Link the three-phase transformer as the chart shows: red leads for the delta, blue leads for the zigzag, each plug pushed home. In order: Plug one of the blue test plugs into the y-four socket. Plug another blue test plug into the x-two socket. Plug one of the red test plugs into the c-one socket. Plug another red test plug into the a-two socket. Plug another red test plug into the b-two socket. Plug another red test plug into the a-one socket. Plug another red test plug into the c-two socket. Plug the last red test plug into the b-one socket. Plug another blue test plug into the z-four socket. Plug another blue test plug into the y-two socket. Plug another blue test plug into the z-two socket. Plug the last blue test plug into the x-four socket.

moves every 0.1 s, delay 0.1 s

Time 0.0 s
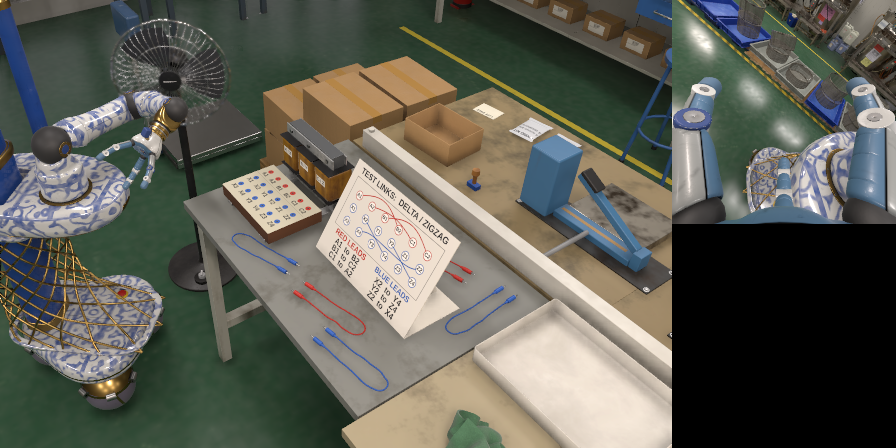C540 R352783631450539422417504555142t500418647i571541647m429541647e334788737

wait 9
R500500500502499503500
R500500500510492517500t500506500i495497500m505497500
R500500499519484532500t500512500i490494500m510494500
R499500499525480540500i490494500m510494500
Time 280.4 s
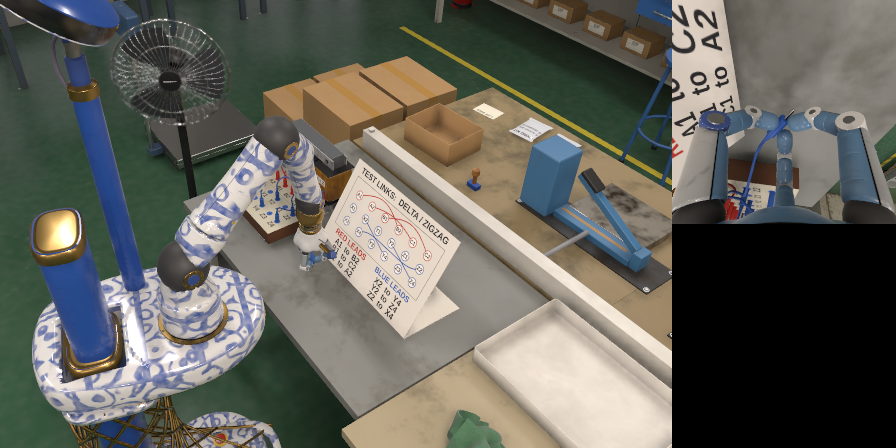C540 R480824594499599515402502481011t500485633i511507632m489507631e466691546

R460473526501504498500m500495498
R452481532498505499500
R450491534494505500500
R453500532491504502500
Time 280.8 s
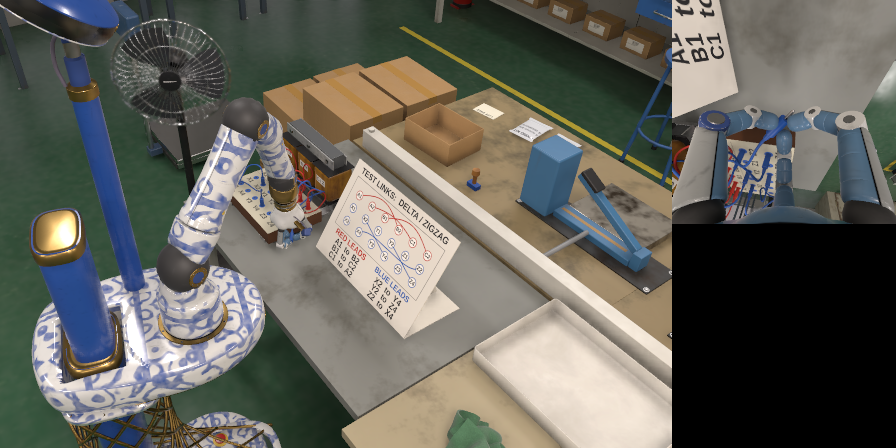C540 R464815604503599513401504487011t500484633i511506631m489507631e453686550

R463508525491503503500e480514530
R474513518492502502500e487516527
R485514510495501501500
R494512504t500506496i499497499m501496499
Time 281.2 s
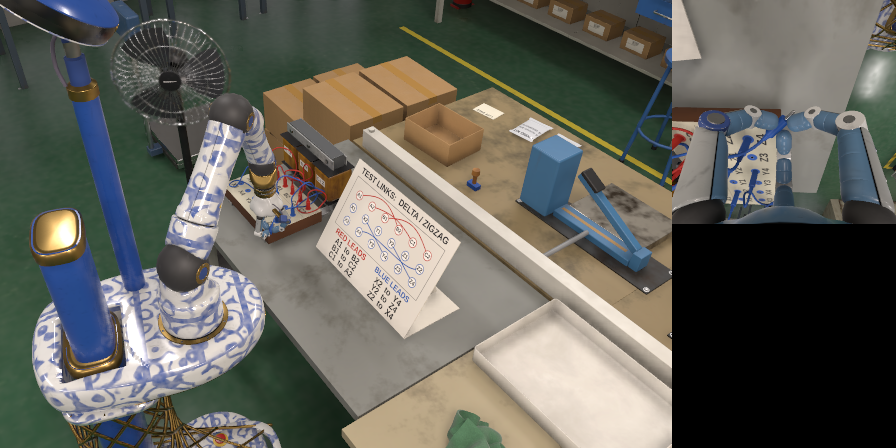C540 R450820613500600500400500491012t500484633i511506631m489506631e444692564

R500507500
hold
hold
hold
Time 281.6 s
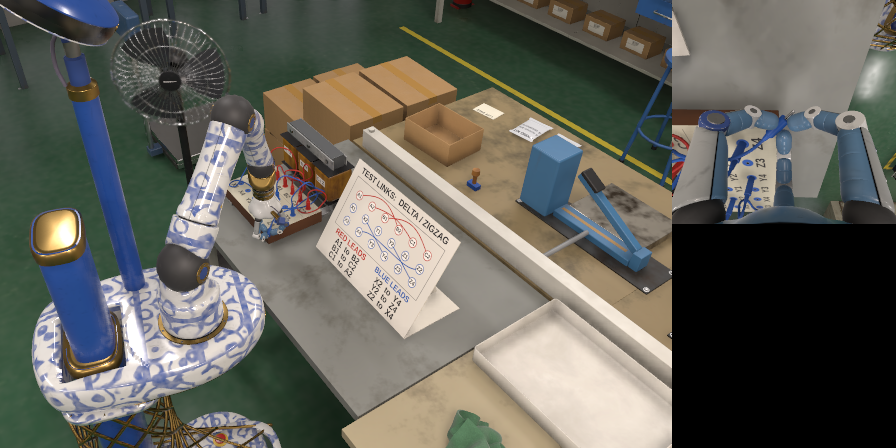C540 R450822613500600500400500491012t500484633i511506631m489506631e444693565

hold
R499503500500501500500
R499507500500502500500
R499511501
R499511501
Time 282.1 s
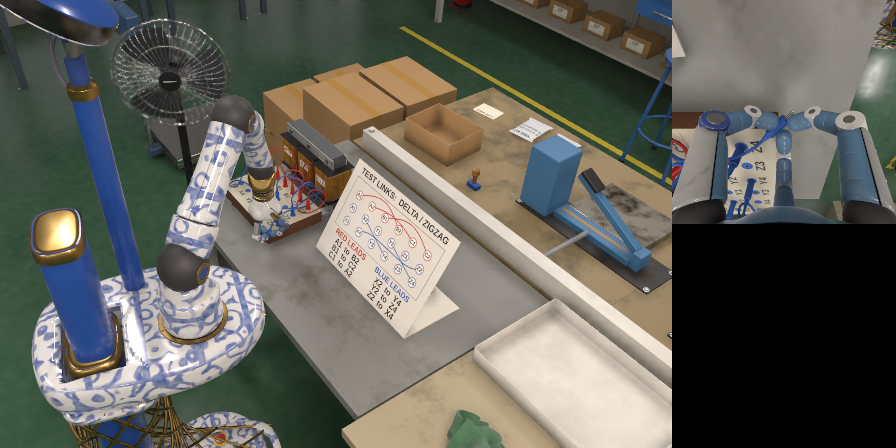C540 R449824614500600500400500492012t500484633i511506631m489506631e444694566

R499510501
R499509501500499500500t500506496i499496499
R500508502500493500500
R500507504500486500500
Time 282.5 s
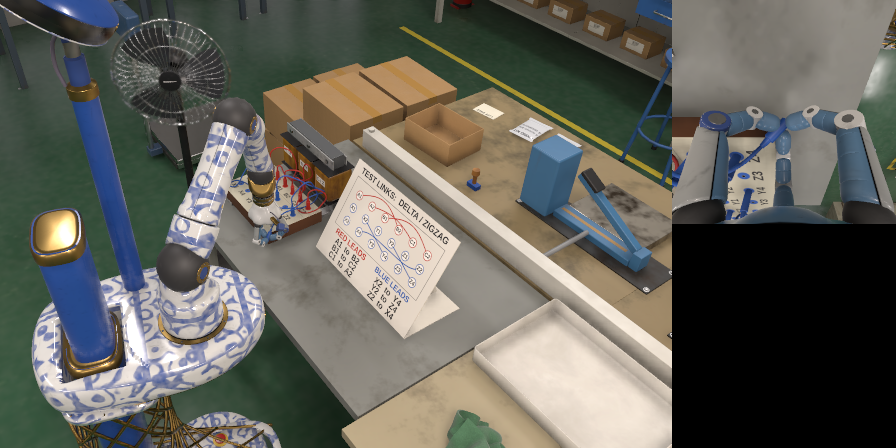C540 R449827614500600500400500491010t500486631i512504631m488506631e445696569

R499506506500482500500t500504498i495501498m503497499
R499504507500481500500
R499501506500485499500
R498500504500491499500t500505496i500501499m502496498
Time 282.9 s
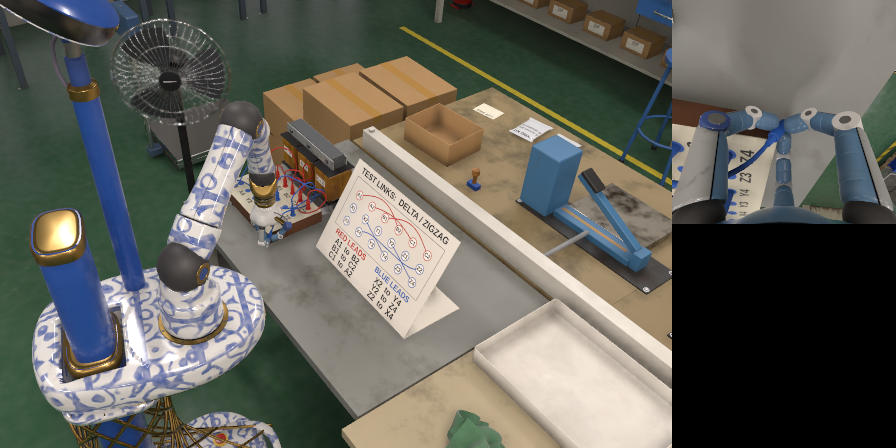C540 R450830615500600500405500468009t500485632i509504630m489506631e448699569

R498499502
R498496500500498500500
R498488498t500505497i498498499m500497499
R499480496
